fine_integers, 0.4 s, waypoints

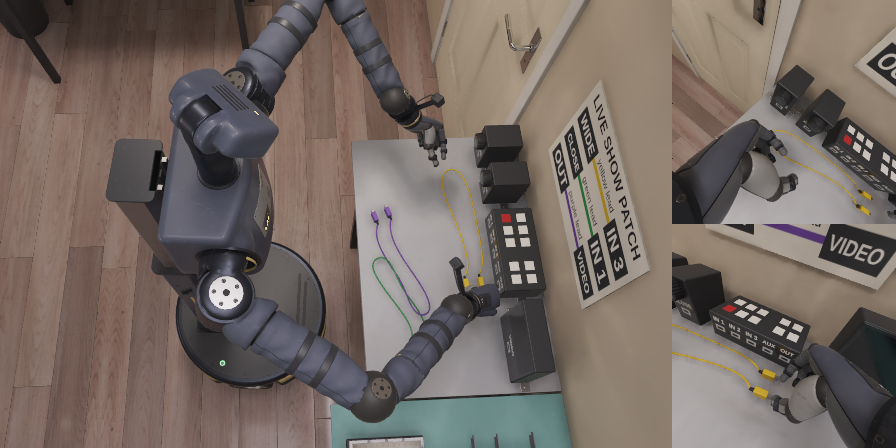R 640 -82 870, -6 37 -93, 99 15 0, 11, tips 15 28 124, 15 65 126, 6 43 74, -10 40 66, -21 39 60. L 546 242 964, 35 -70 -62, -54 -69 47, 18, tips 15 -24 125, 15 -70 126, 6 -44 74, -10 -40 66, -22 -39 59. Base. Camera 254 -507 2322, 2 38 -93, 100 3 3
64029,-8236,87024,-18445,-21443,-3539,1108,1525,2807,12439,1523,6498,12578,617,4333,7444,-1000,4010,6596,-2133,3892,5984,54568,24230,96408,22904,-5351,7192,1760,1490,-2427,12453,1512,-6989,12554,624,-4386,7432,-1011,-3999,6633,-2178,-3885,5929,0,0,0

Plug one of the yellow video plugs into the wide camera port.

63718,-5910,82008,-18351,-21562,-3629,1130,1525,2807,12440,1496,6557,12585,612,4358,7371,-1008,4014,6601,-2107,3891,5994,54555,24257,96408,22910,-5352,7188,1761,1470,-2398,12456,1432,-7027,12599,615,-4384,7369,-1015,-4004,6651,-2156,-3888,5925,4,0,0
